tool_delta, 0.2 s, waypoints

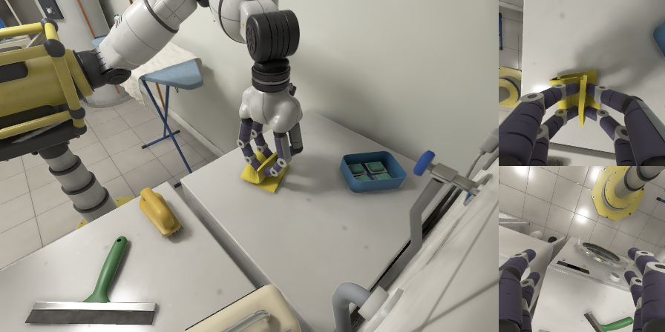R -719 432 274, 0 100 0, 48 0 88, 202, tips 30 -117 235, 29 116 235, -29 116 235, -29 -116 235. L 39 490 528, 0 100 0, 79 0 -61, 9, tips 29 18 233, 29 -17 233, -29 -17 233, -29 17 232. Camera 1396, -3 69 72, 100 4 0

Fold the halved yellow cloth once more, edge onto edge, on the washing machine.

R500500500i500500500m500500500 L500506499500500500574t500536501i500457501m500457501r500541502
